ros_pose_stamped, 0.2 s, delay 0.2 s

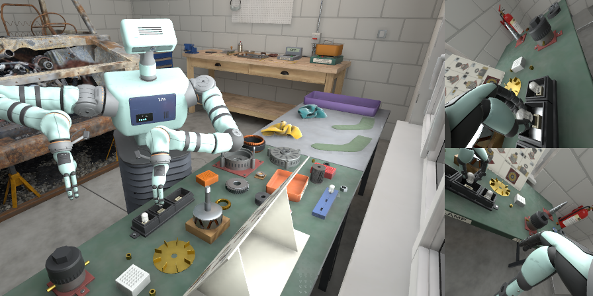R 374 -321 114, -12 0 -99, 99 0 -12, 81, tips 13 -10 103, 18 89 104, 3 90 105. L 493 -79 66, 3 1 -100, -97 26 -3, 12, tips 12 -27 104, 20 -52 105, 5 -51 106. Base. Camera 1235 -213 606, -81 39 -43, 43 90 1
right_pose: {position: {x: 0.3743, y: -0.3210, z: 0.1135}, orientation: {x: -0.705, y: -0.706, z: 0.042, w: 0.044}}
right_gripper: {position: 0.0806}
right_thumb: {thumb_x: 0.0126, thumb_y: -0.0104, thumb_z: 0.1033}
right_index: {index_x: 0.0178, index_y: 0.0890, index_z: 0.1043}
right_middle: {middle_x: 0.0034, middle_y: 0.0896, middle_z: 0.1053}
left_pose: {position: {x: 0.4933, y: -0.0793, z: 0.0661}, orientation: {x: -0.608, y: 0.793, z: -0.007, w: 0.016}}
left_gripper: {position: 0.0120}
left_thumb: {thumb_x: 0.0121, thumb_y: -0.0268, thumb_z: 0.1042}
left_index: {index_x: 0.0196, index_y: -0.0517, index_z: 0.1049}
left_middle: {middle_x: 0.0051, middle_y: -0.0510, middle_z: 0.1056}
base: {forward: 0.0000, left: 0.0000, turn_left: 0.000}

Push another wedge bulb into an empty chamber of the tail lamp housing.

right_pose: {position: {x: 0.3744, y: -0.3211, z: 0.1135}, orientation: {x: -0.705, y: -0.706, z: 0.043, w: 0.044}}
left_pose: {position: {x: 0.4948, y: -0.0789, z: 0.0641}, orientation: {x: -0.602, y: 0.799, z: -0.013, w: 0.010}}
left_gripper: {position: 0.0005}
left_thumb: {thumb_x: 0.0138, thumb_y: -0.0435, thumb_z: 0.0982}
left_index: {index_x: 0.0182, index_y: -0.0436, index_z: 0.1020}
left_middle: {middle_x: 0.0054, middle_y: -0.0419, middle_z: 0.1016}
base: {forward: 0.0001, left: 0.0000, turn_left: 0.000}
